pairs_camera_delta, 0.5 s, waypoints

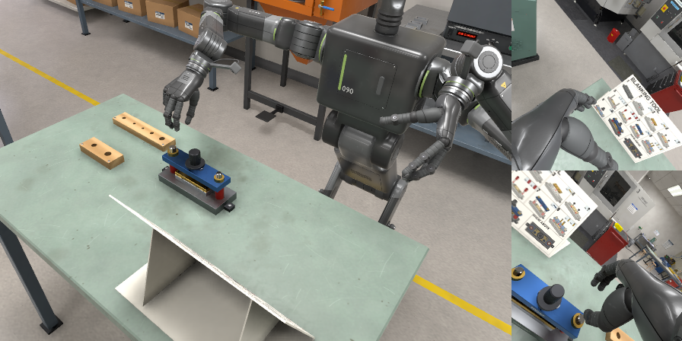R -202 -131 1110, -21 85 48, -49 34 -80, 41, tips 15 19 124, 24 74 126, 6 75 126, -10 40 66, -21 39 59. L 271 -47 783, -90 35 24, -23 -88 43, 96, tips 15 12 123, 21 -106 124, 4 -106 125, -13 -107 122, -28 -104 102. Base. Camera 816, 5 -77 -63

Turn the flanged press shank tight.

R: position x=-30 y=-29 z=+20 rotation rx=-7.3 ry=-5.1 rz=+5.7 grip=+1 thumb thumb_x=+0 thumb_y=+0 thumb_z=+0 index index_x=+0 index_y=+0 index_z=+0 middle middle_x=+0 middle_y=+0 middle_z=+0 ring ring_x=+0 ring_y=+1 ring_z=-1 little little_x=+0 little_y=+0 little_z=+0 | L: position x=+0 y=-1 z=+1 rotation rx=+0.0 ry=+0.0 rz=-0.1 | base forward=+0 left=+0 turn_left=+0.0
